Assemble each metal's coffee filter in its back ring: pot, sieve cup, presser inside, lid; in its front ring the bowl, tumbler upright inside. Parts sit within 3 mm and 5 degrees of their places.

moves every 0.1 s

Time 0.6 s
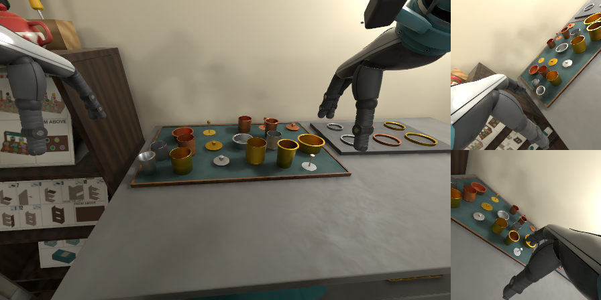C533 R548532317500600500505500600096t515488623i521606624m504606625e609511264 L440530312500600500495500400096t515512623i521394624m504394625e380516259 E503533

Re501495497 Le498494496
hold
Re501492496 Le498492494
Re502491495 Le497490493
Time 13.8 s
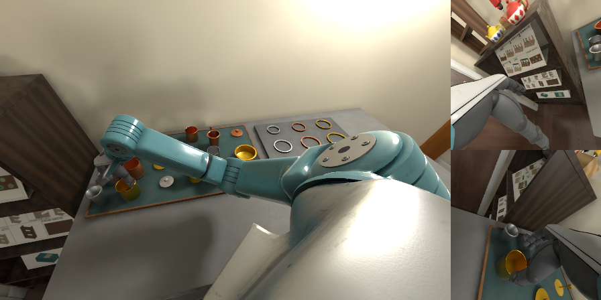C545 R421606324500600500408500540064t515510625i521588626m504590625e507592314 L373576243500600500578500438096t515512623i521394624m504394625e391526154 E448545

hold
hold
hold
R501506500t500502500i500499500m500497500
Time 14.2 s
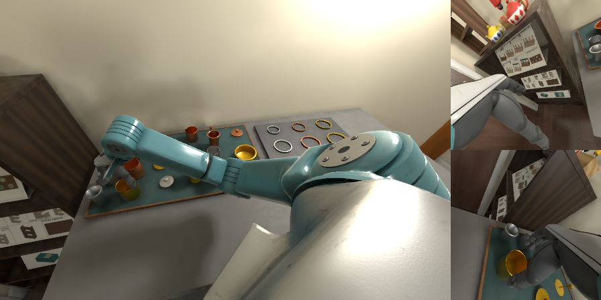C545 R421607324500600500408500540074t515503625i521592626m504591625e507592314 L373576243500600500578500438096t515512623i521394624m504394625e391526154 E448545

R501512500t500504500i500497500m500495500
R501516500m500495500
R500517500t500504500i500497500m500495500
R500515500500500501500t500504500i500497500m500495500
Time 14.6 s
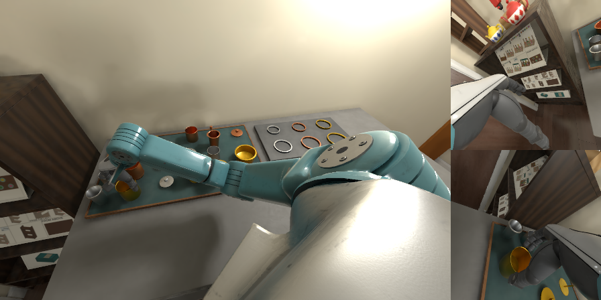C545 R421612324500600500408500540066t515506625i521589626m504586625e509594313 L373576243500600500578500438096t515512623i521394624m504394625e391526154 E448545

R500511501i500497500m500495500
Rt500504500i500497500m500495500
R500502500i500497500m500495500
Rt500504500i500496500m500495500
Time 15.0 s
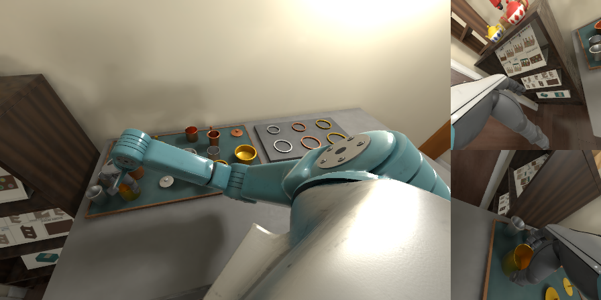C545 R421615324499600500408499540056t515511625i521584626m504579626e510595312 L373576243500600500578500438096t515512623i521394624m504394625e391526154 E448545

Rt500504500m500499500
Rt500499500i500496500
Ri500496500
Ri500496500
R500499500i500495500
R500497500t500503500i500498500m500499500
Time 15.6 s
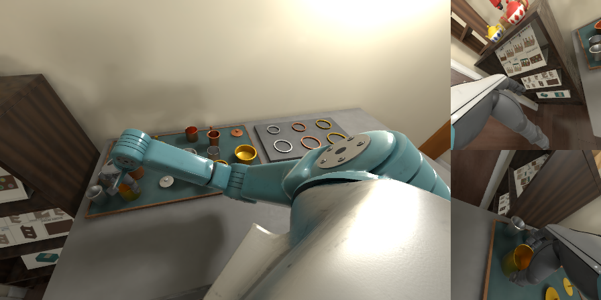C545 R421615324499600500408499540055t515509625i521579626m504579625e510595312 L373576243500600500578500438096t515512623i521394624m504394625e391526154 E448545

R500493500t500510499i500495499m500497499
R500488500t501516499i500492499m500495499
R499484500t501517498i500490498m500495499
R500484500t501517498i500488498m500493499
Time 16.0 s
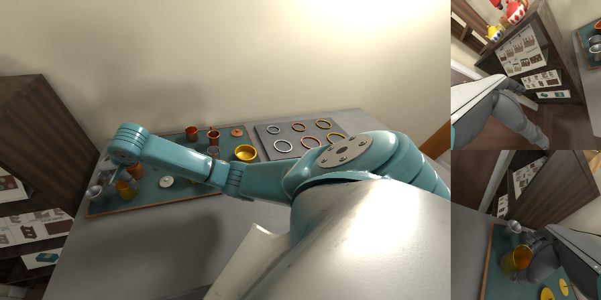C545 R421611324499600500408499540051t515512624i521579626m504578625e509594313 L373576243500600500578500438096t515512623i521394624m504394625e391526154 E448545

R500485500
R500491500
hold
hold
